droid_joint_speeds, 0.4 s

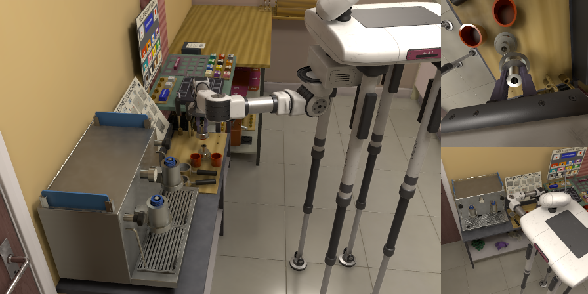R joints -12 94 103 104 89 77 -159, 625 -310 139, 0 0 -100, 92 -38 0, 23. Torso joints 665. Base. Camera 782 1364 1211, -12 -81 -57, -99 15 0

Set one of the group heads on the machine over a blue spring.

[-0.50, 0.22, -0.19, 0.21, -0.23, 0.12, -0.08, 1.00, 0.000, 0.000, 0.000, 0.000]
